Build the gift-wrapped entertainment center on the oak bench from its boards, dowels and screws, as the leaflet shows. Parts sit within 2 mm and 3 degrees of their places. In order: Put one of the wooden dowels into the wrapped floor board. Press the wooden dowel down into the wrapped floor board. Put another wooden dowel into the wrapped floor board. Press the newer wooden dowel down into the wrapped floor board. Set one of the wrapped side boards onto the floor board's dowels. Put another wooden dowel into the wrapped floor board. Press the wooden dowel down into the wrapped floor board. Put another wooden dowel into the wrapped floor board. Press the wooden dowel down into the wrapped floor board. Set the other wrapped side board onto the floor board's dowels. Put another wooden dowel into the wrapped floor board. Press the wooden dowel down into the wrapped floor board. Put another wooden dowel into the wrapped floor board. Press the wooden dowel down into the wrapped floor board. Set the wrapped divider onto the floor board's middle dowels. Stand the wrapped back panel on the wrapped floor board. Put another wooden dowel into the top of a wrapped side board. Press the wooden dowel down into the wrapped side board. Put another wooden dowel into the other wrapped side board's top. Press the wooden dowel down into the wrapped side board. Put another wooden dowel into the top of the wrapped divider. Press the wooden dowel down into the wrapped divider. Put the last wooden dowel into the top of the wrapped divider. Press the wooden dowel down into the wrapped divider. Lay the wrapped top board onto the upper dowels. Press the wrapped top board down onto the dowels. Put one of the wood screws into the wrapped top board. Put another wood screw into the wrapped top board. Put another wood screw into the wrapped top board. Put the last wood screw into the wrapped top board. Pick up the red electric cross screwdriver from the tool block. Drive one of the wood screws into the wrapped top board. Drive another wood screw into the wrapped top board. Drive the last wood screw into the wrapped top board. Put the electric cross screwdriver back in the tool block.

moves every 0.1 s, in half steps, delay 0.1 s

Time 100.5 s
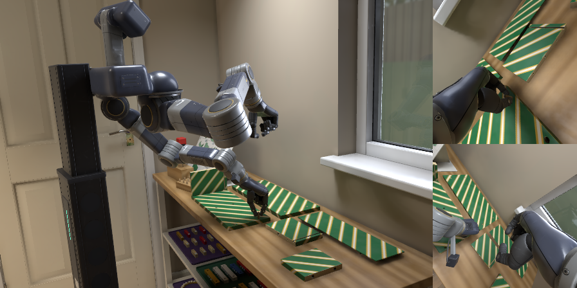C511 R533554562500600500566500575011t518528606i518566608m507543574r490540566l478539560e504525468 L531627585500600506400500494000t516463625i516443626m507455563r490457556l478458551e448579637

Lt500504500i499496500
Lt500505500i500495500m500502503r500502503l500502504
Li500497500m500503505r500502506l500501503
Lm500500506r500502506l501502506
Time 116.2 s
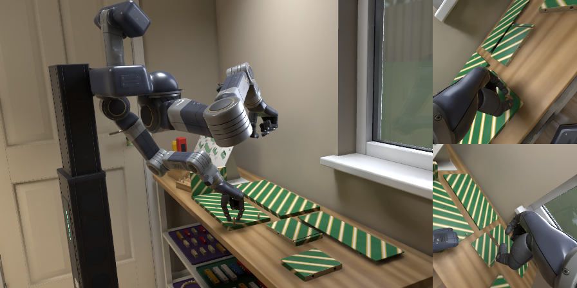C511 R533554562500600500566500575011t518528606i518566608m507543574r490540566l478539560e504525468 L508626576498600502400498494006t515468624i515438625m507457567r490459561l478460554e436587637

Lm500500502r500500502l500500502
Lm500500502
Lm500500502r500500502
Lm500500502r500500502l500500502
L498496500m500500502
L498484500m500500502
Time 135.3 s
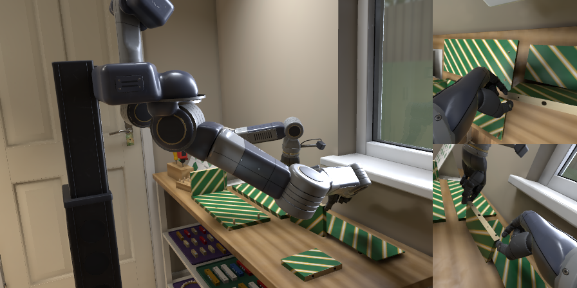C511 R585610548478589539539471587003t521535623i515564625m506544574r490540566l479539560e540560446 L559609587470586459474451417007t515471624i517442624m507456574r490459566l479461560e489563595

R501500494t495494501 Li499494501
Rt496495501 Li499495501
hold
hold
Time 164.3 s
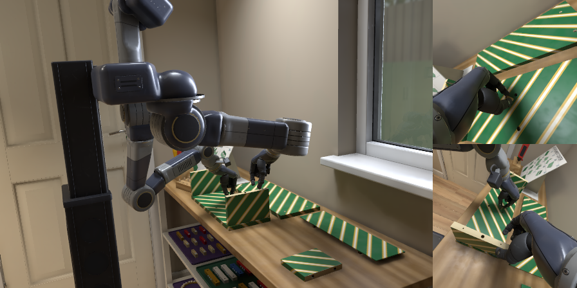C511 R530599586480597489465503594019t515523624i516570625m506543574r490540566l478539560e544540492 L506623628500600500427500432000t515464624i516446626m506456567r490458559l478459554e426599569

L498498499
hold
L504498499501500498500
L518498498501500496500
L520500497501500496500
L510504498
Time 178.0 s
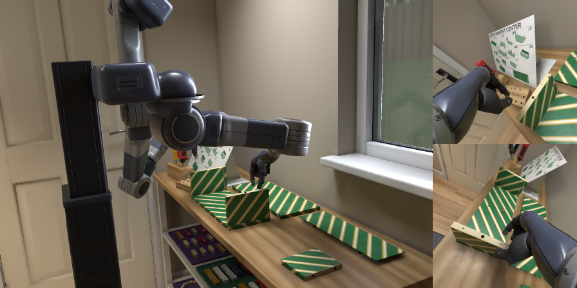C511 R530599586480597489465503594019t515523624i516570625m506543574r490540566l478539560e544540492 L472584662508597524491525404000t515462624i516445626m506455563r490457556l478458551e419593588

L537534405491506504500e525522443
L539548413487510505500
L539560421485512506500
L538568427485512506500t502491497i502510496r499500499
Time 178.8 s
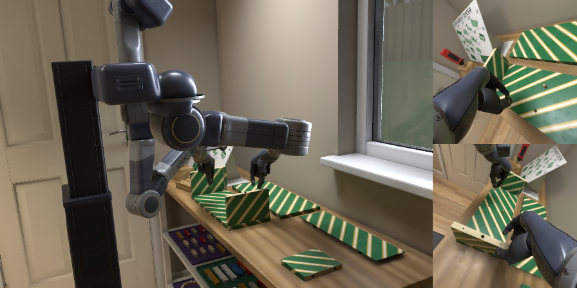C511 R530599586480597489465503594019t515523624i516570625m506543574r490540566l478539560e544540492 L488610627502600505476505403000t516463624i516445626m506455564r490458557l478458552e434599551

L518562473491506504500l500501502e512492462
L506536490e507494478
L500514498m500500501e504498489
Le499500496
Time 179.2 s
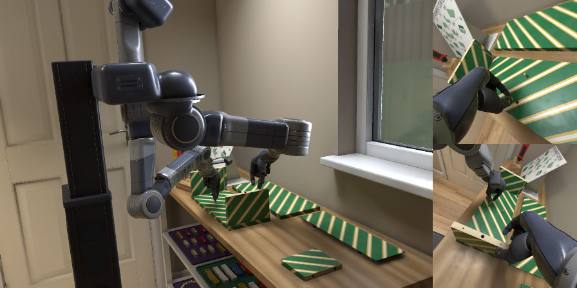C511 R530599586480597489465503594019t515523624i516570625m506543574r490540566l478539560e544540492 L491622622500600499472499404000t516463625i516445626m506456566r490458559l478460554e437597541

L498498499
hold
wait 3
L496500499
hold
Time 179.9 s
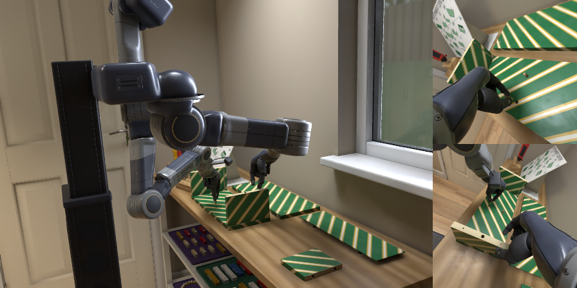C511 R530599586480597489465503594019t515523624i516570625m506543574r490540566l478539560e544540492 L491622622500600499472499404000t516463625i516445626m506456567r490458559l478460554e437597540

hold
L500498498
hold
L501502496503500497500
L501510485507500496500
L500512482507500496500
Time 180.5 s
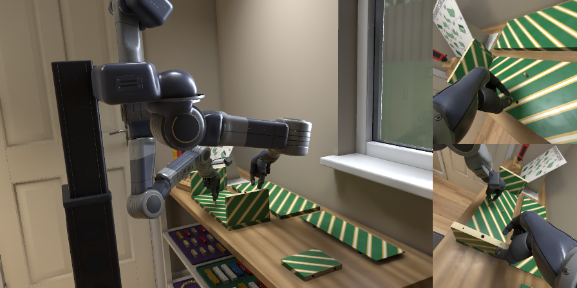C511 R530599586480597489465503594019t515523624i516570625m506543574r490540566l478539560e544540492 L491622622501600500472500404000t516463625i516445626m506456567r490458559l478460554e438596538

L500510490
L499508496
hold
L498502500
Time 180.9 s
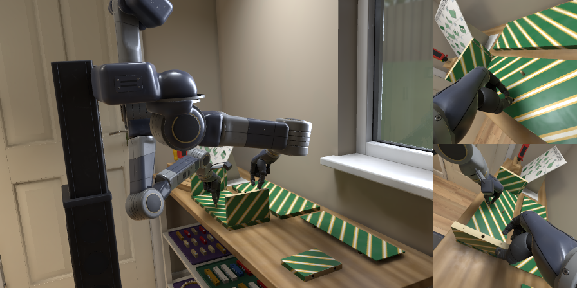C511 R530599586480597489465503594019t515523624i516570625m506543574r490540566l478539560e544540492 L492625620502600503472504404000t516463625i516445626m506456567r490458559l478460554e439594531

L498502499
L498504499
L500504498
L500502498
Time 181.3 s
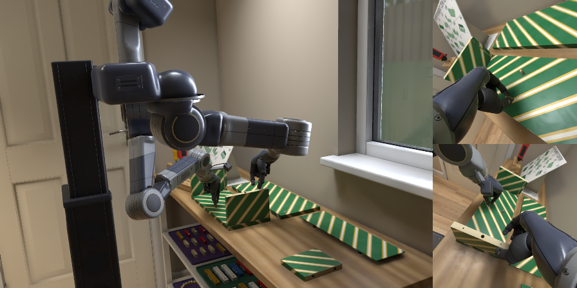C511 R530599586480597489465503594019t515523624i516570625m506543574r490540566l478539560e544540492 L492626620502600503472504404000t516463625i516445626m506456567r490458559l478460554e439593531

Lt501493498
Lt501494498i500505499
hold
Lt501493498i501506498
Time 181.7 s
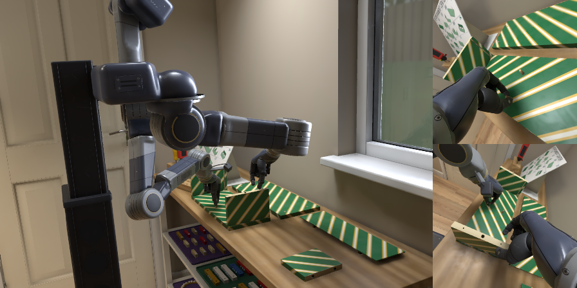C511 R530599586480597489465503594019t515523624i516570625m506543574r490540566l478539560e544540492 L492626620502600503472504404000t516463625i516445626m506456567r490458559l478460554e439593531

Lt500497499i500503499
Lt500500501i500499500
Lt500502500i500498500
Lt500502500i500497500
Lt500503500i500496500
Lt500505500i499494500m500500502r500500502l500500501
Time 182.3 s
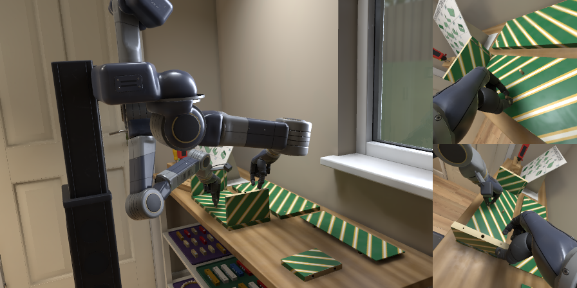C511 R530599586480597489465503594019t515523624i516570625m506543574r490540566l478539560e544540492 L492626620502600503472504404001t516465625i516443626m506456567r490458559l478460554e439593531

Lt499503500m500501503r500502503l501501503
Lm500501504r500502503l501502503
Lm500501504r500501503l501501503
Lm500500502
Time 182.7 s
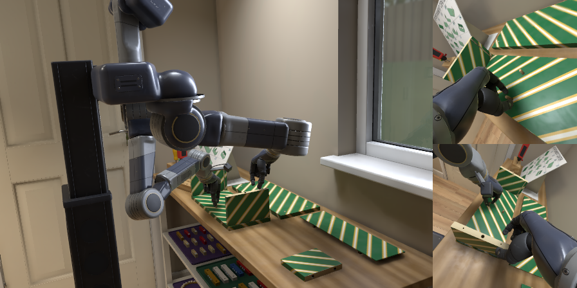C511 R530599586480597489465503594019t515523624i516570625m506543574r490540566l478539560e544540492 L492626620502600503472504404007t516469625i515438626m506457570r490460562l479461556e439593531

Lm500500502r500500502l500500502
Lm500499502r500500502
Ll500500501
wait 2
L498484499499502502500
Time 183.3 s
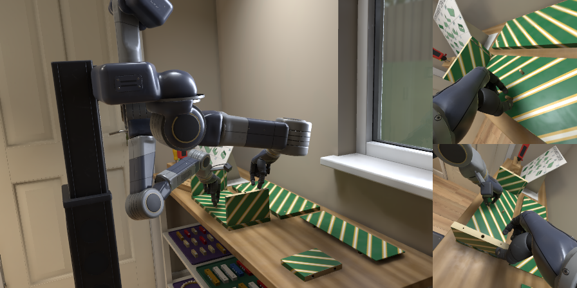C511 R530599586480597489465503594019t515523624i516570625m506543574r490540566l478539560e544540492 L492626620502600503472504404007t515469625i515437626m507456574r490460565l478461559e439593531

L499470502497502503500
L503474514497500503500
L507488523497500503500
L504498516
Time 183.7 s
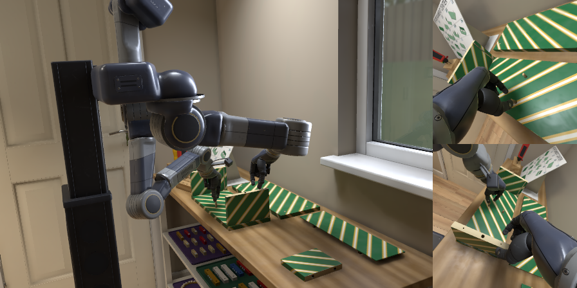C511 R530599586480597489465503594019t515523624i516570625m506543574r490540566l478539560e544540492 L492622622500600501471501404007t515469625i515437626m507456574r490460565l478461559e438596537

L499504504
L498510499
L499514496
L500516498t500499499
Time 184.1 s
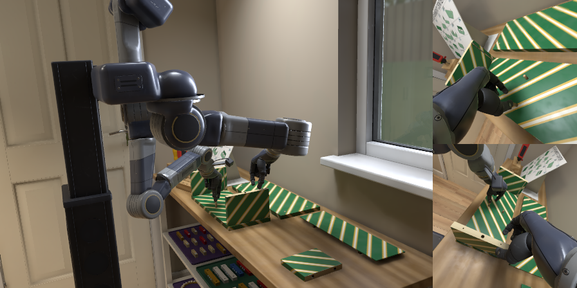C511 R530599586480597489465503594019t515523624i516570625m506543574r490540566l478539560e544540492 L493623624500600500471500404007t515469625i515437626m506456574r490460565l478461559e437597542

L498522499
L498524499
L500524500
L500524502
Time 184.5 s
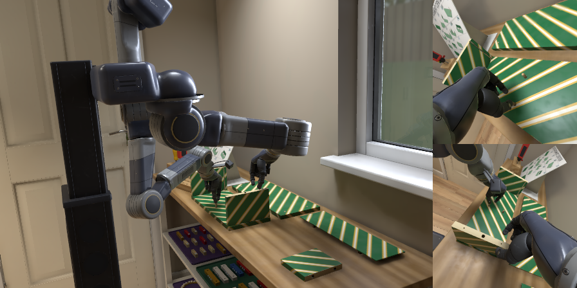C511 R530599585480597489465503594019t515523624i516570625m506543574r490540566l478539560e544540492 L493625623500600501471501404006t515468624i515437626m506456574r490460565l478461559e437597540

L499522502
Lt501500501
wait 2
Rt500505500i500496500 L498504500t502503501i500498499
L498488500e501504506
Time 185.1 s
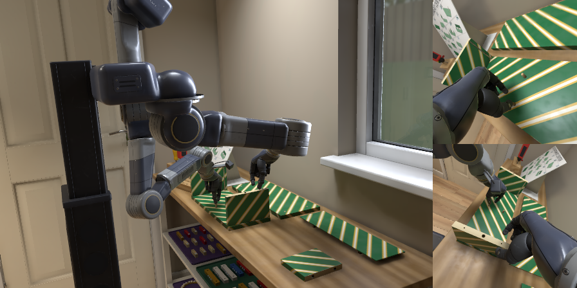C511 R530599585480597489465503594019t515523624i516570625m506543574r490540566l478539560e544540492 L493625624500600500471500404007t514468624i515437626m506456574r490460565l478461559e437597541

Rt500505500i500496500 L500472502t501505502e499504515
R499496494t500505499i500496499 L501462498t500502500
R506486474500498502500t501520494i502481494m500500498r500500498l500500498 L515458494498498499500t499500500
R516478453501494504500t500505499i500495499m500501500r500500499l501500500 L529458493496496501500t499499499
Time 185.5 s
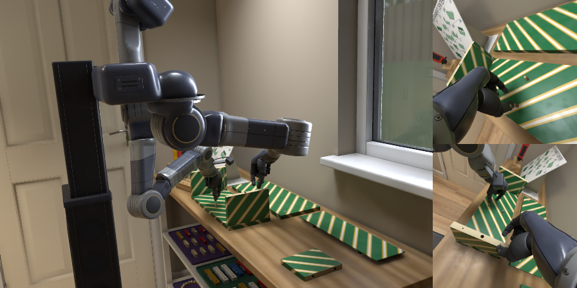C511 R530599586480597489465503594011t515529624i516566625m506543574r490540566l478539560e544540491 L493621624500600500471500404011t516472625i515436625m507456574r490460565l478461559e436598544

R522476445501492506500t501515495i502485495m500500498r500500498l501500498 L534458494497496503500e453496676
R526478438502492508500t499489503i498510503m500500501r500500501l500500501 L543454484494498501500
R535478422500492508500l500500501e515500441 L560442465494500499500
R540480417499492506500e512496440 L566442447496502499500
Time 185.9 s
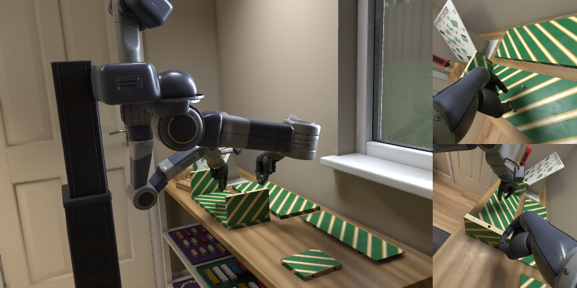C511 R535595575477597489460501592000t516540621i517554622m507543573r490540564l479539558e548540481 L501611622499600497473497404010t515471624i515436625m507456574r490460565l478461559e429598577

R541488420497494507500e508498447 L566448433495504497500
R539498429495496505500e505500460 L560460424497508497500
R538506435495498503500e502502465 L557468419499510494500
R536510442494500501500 L551476414498510492500
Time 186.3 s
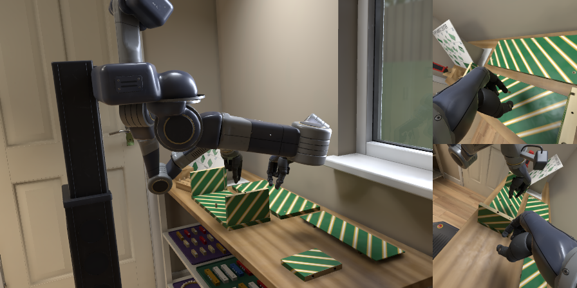C511 R543592558473595487456500590009t515529624i515564625m507543574r490540566l479539560e550540469 L515600608500600495470495405010t515471624i515436625m507456574r490460565l478461559e442591595

R535514449492502500500 L549482410498512492500
R534518453492504500500 L544486407500514490500e552490496
R533522455491506498500 L541490406502516489500e547492491
R530524460489506498500 L539496404504518489500e543494484
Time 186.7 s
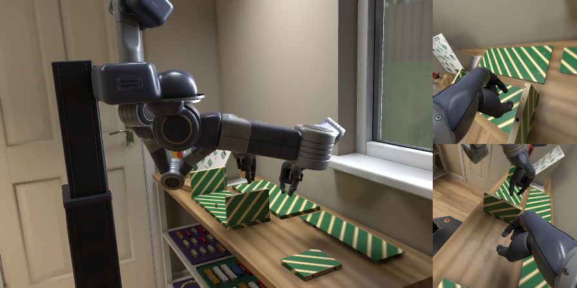C511 R552595546472594483458504590010t515529624i515564625m507543574r490540566l479539560e550541462 L527596589506600494462497408010t515471624i515436625m507456574r490460565l478461559e455588595

R530526462489506496500 L537500403503518487500e538496479
R529528464488508495500 L532504402503520485500e532498478
R527528467488510495500 L528508401505522485500e529498477
R526530469488512495500 L526512401505524485500e525500476
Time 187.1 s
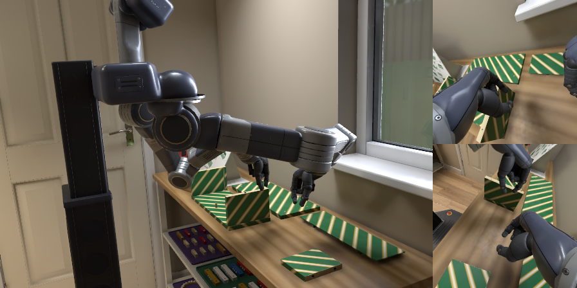C511 R559601537473593476463513592010t515529624i515564625m507543574r490540566l479539560e549541459 L536596567515599495449503414010t515471624i515436625m507456574r490460565l478461559e464587590

R526532471488514493500 L523514400506526482500e521500476
R524532472486514493500 L520518401506528482500e515500478
R522532472486514491500 L516522404506528482500e511502479
R519530477486516491500 L512524411508528480500e506504482
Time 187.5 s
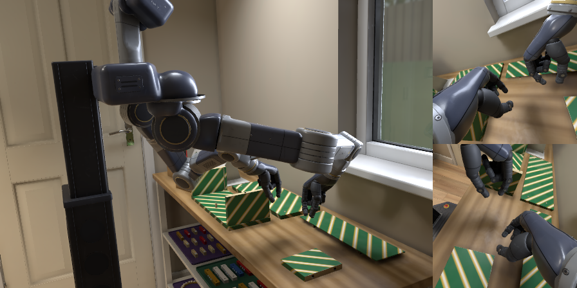C511 R565608530474592470473523593010t515529624i515564625m507543574r490540566l479539560e549541457 L542599545526597496435515426010t515471624i515436625m507456574r490460565l478461559e469587585

R518528479484516492500 L507526418508530480500e501504487
R516528480483518490500 L503528425508530482500e498504492
R514526482485518489500 L500528430508530482500e497504495
R511522485486518491500 L499530436508530480500e494504501
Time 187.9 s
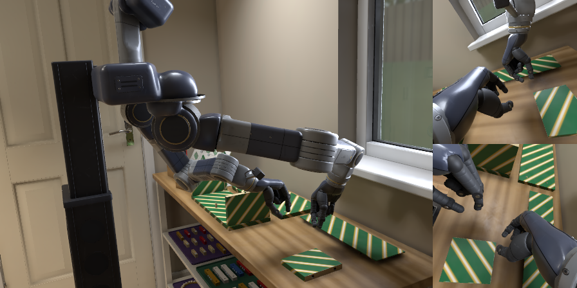C511 R569615525476589462487536592010t515529624i515564625m507543574r490540566l479539560e549541457 L545605527538592495423529443010t515471624i515436625m507456574r490460565l478461559e470587582

R509520486486518491500 L497530443508530480500e493502506
R507520486485518489500 L492530450508530482500e494500508
R505520486485518489500 L489532455508530484500
R504516489486518491500 L488532460508530482500
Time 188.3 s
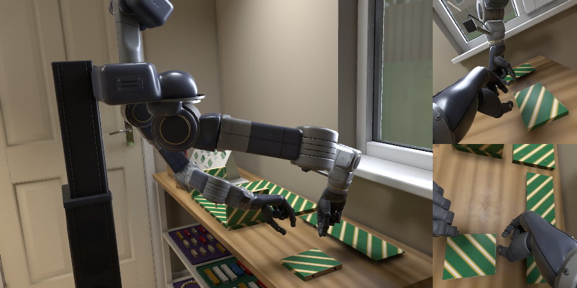C511 R572620521476586455502546589010t515529624i515564625m507543574r490540566l479539560e550540457 L545611513550586491418544464010t515471624i515436625m507456574r490460565l478461559e470588582

R504514489486518491500 L487532464508530482500
R502514489485518489500 L484532469508530484500
R500512490485518489500e503488514 L483532473508530484500
R498510490486518491500e504486518 L482532477508530482500
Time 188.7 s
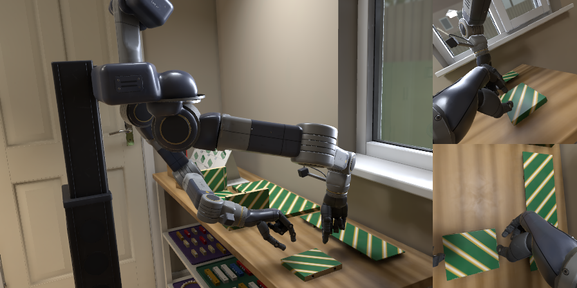C511 R573624518476583449518555581010t515529624i515564625m507543574r490540566l479539560e550539458 L543619505558580485419556487010t515471624i515436625m507456574r490460565l478461559e469587585

R498508490486520491500 L479532482508530484500
R498506492490514492500 L483524490507524488500
L491510496
hold
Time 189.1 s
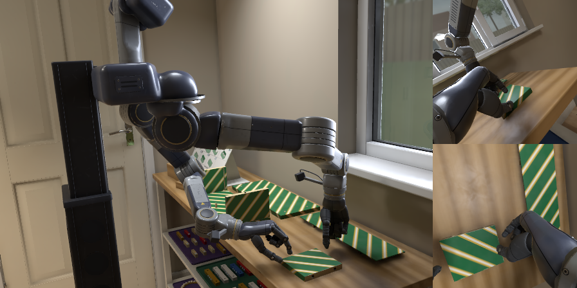C511 R573626516474579445532561572010t515529624i515564625m507543574r490540566l479539560e551536461 L539625500563574476425566507010t515471624i515436625m507456574r490460565l478461559e470585589

R498498500500500500500
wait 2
R496498501
R497496503 L499500502
hold
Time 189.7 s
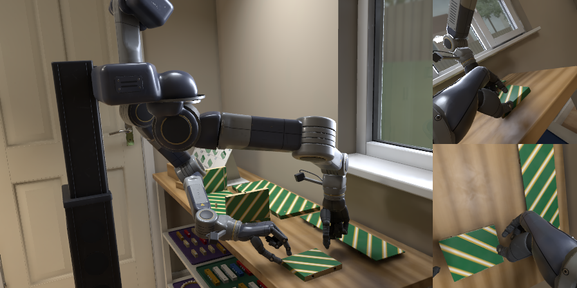C511 R573626516474579444532561572010t515529624i515564625m507543574r490540566l479539560e551536461 L539625500563574476425566508010t515471624i515436625m507456574r490460565l478461559e470585589

hold
R498500499 L500500502
R496510499500502500500 L503508505
R494522499 L506518509
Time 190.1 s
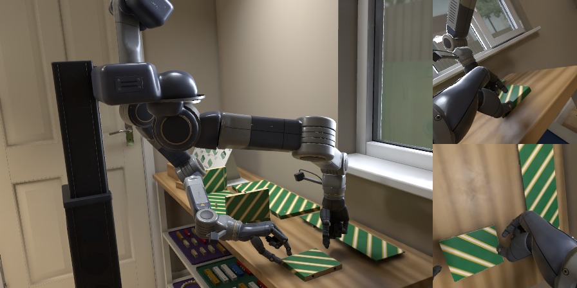C511 R573626516474579445532561572010t515529624i515564625m507543574r490540566l479539560e551536461 L539626501563574476425566508010t515471624i515436625m507456574r490460565l478461559e470585589

R494524501 L503522505
R496520499498500500500 L500522502e504500493
R498514499 L500514502
R496506499500500500500 L502506501
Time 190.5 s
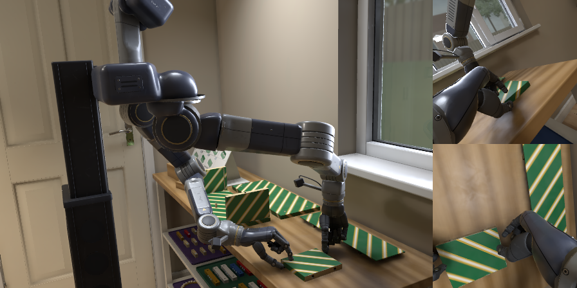C511 R573631516473578444533562571010t515529624i515564625m507543574r490540566l479539560e550539462 L540631502563574476425566508010t515471624i515436625m507456574r490460565l478461559e471585588

R489500496 L505502503
R484500494i500501501 L510500506
R486500493 L512500507
R491498496 L507498504
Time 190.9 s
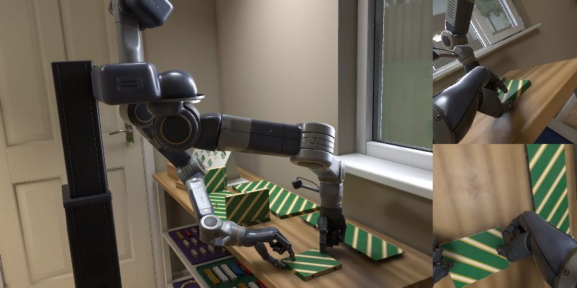C511 R571631515473579444533562571009t515529624i515563625m507543574r490540566l479539560e550540461 L542631503563574476425566508009t516470624i515436625m507456574r490460565l478461559e471584588

R493492496 L505490503
R495482495i500501500 L504480499t498500501
R498468490i500499500 L505466495
R501456485i500497499e505472486 L507456488t498497500
